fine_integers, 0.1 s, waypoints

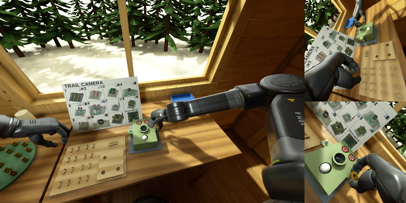R 433 -123 86, -1 0 -100, 95 31 -1, 20, tips 15 27 124, 23 62 125, 6 63 125, -10 43 56, -22 42 51. L 379 289 173, 0 1 -100, -51 86 0, 13, tips 15 -33 125, 24 -61 126, 7 -61 126, -10 -41 66, -22 -39 59. Base. Camera 96 -19 563, 74 -17 -65, -22 -98 1
43297,-12337,8572,-18337,-25398,19,1991,1518,2749,12374,2320,6188,12517,601,6293,12482,-997,4313,5592,-2162,4167,5122,37864,28851,17297,-8241,30294,85,1287,1500,-3288,12467,2417,-6077,12575,656,-6074,12565,-1004,-4052,6614,-2167,-3936,5921,0,0,0

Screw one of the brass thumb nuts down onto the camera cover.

43353,-12370,8492,-26079,-17446,73,544,1721,3897,12093,2226,5598,12344,617,5850,12324,-1037,4273,5581,-2095,4106,5141,37899,28919,17197,-8087,30370,36,1222,1512,-3298,12467,2414,-6073,12575,658,-6069,12568,-1007,-4059,6557,-2147,-3938,5924,-45,36,1
